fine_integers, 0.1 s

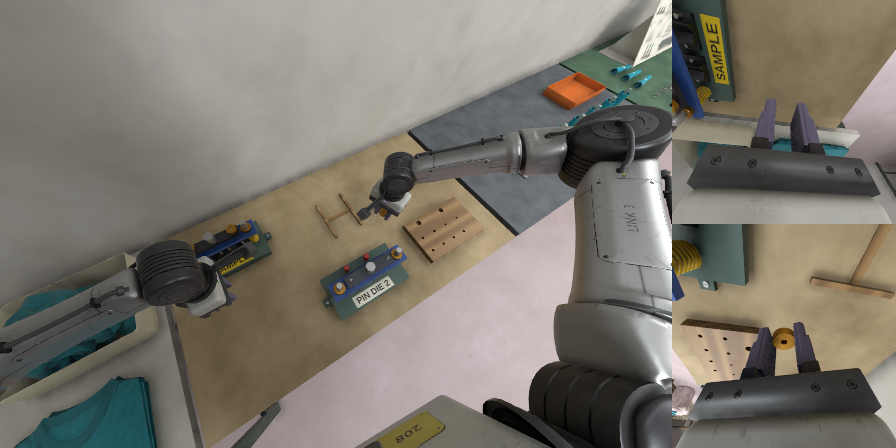R 476 -301 116, 1 0 -100, 89 45 1, 25. L 401 161 196, 0 0 -100, -99 -11 0, 21. Base. Head -24 62. Camera 218 -26 698, 42 -19 -89, -41 -91 0
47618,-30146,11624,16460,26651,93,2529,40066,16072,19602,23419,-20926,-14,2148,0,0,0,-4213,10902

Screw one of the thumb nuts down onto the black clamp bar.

44070,-28267,14923,15823,27132,-54,111,40058,16068,19580,23420,-20928,-24,2148,26,7,3,-4211,10902
